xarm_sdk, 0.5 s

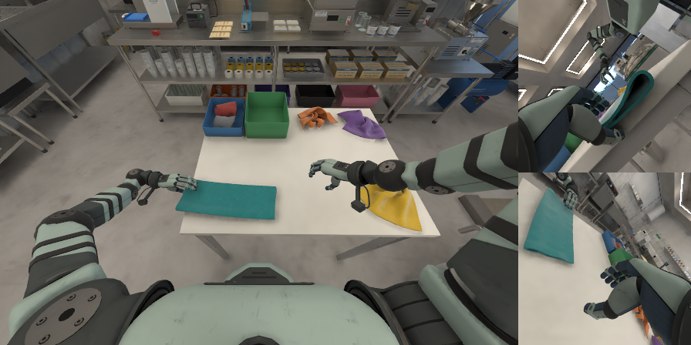R 412 -195 935, 13 12 -98, 69 70 18, 51, tips 13 7 104, 18 70 105, 3 71 105, -11 71 102. L 444 269 809, -6 -74 -66, 5 66 -75, 47, tips 12 -9 105, 18 -69 106, 4 -69 105, -10 -70 102. Base. Head 0 56. Camera 125 1 1411, 56 0 -83, 0 -100 0
right.set_servo_cartesian([411.8, -194.7, 935.3, 169.8, 0.4, 135.3])
right.set_gripper_position(534)
right.move_thumb(12.6, 7.4, 104.2)
right.move_index(17.9, 70.4, 105.2)
right.move_middle(3.3, 70.9, 105.1)
right.move_ring(-10.6, 71.2, 102.3)
left.set_servo_cartesian([444.3, 269.2, 809.2, -131.6, -0.2, 175.2])
left.set_gripper_position(496)
left.move_thumb(12.5, -9.2, 104.5)
left.move_index(17.6, -68.9, 105.8)
left.move_middle(3.8, -68.8, 105.2)
left.move_ring(-10.2, -69.7, 102.1)
base.move(0.0, 0.0, 0.0)
head.move(0.0, 56.0)

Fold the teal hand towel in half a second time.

right.set_servo_cartesian([411.9, -194.7, 935.2, 169.8, 0.4, 135.3])
right.move_thumb(12.6, 7.5, 104.2)
right.move_index(18.0, 71.2, 104.6)
right.move_middle(3.2, 71.1, 104.9)
right.move_ring(-10.6, 71.5, 102.1)
left.set_servo_cartesian([444.3, 272.0, 811.2, -131.6, -0.2, 175.2])
left.set_gripper_position(318)
left.move_thumb(12.6, -17.5, 104.5)
left.move_index(17.6, -58.4, 105.8)
left.move_middle(2.9, -59.1, 105.2)
left.move_ring(-10.2, -60.2, 102.1)
